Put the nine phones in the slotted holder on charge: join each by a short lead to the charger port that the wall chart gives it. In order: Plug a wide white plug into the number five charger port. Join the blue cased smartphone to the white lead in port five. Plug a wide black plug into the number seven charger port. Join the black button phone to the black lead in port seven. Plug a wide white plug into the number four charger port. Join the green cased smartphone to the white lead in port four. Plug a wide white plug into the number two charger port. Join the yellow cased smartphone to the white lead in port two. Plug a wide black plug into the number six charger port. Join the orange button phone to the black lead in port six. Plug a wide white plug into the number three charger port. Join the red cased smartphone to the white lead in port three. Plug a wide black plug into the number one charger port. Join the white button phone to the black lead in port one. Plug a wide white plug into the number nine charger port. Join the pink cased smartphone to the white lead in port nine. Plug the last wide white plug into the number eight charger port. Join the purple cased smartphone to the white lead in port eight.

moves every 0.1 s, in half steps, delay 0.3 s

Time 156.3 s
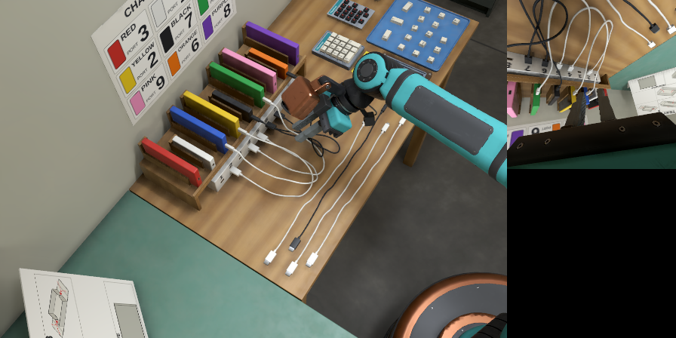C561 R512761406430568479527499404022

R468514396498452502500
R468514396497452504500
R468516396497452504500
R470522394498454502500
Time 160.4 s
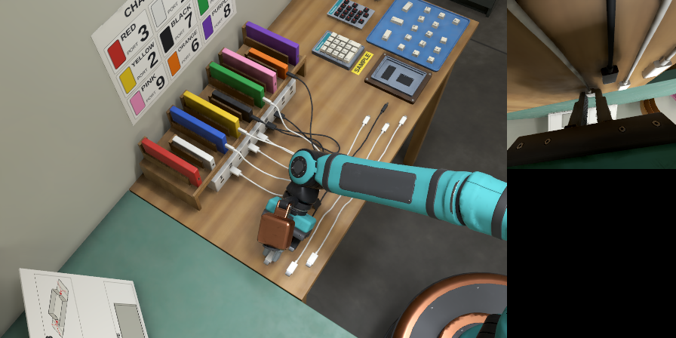C561 R497798354457566438582500443015

R509412528519530496500
R509424536518538491500
R511434539518540491500
R511442539516542493500
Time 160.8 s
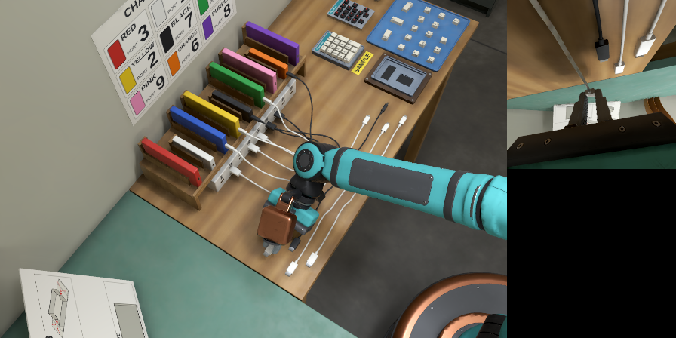C561 R498785357451570448576505435015

R511444537513544495500
R509446538511544496500
R506448540511544498500
R503454544510544502500
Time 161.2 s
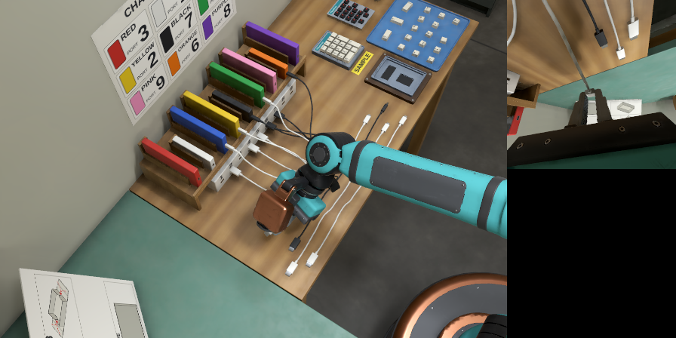C561 R499774364444577469557508418015

R503458546507546504500
R500462549505546503500
R498466551505546505500
R495472554503544507500
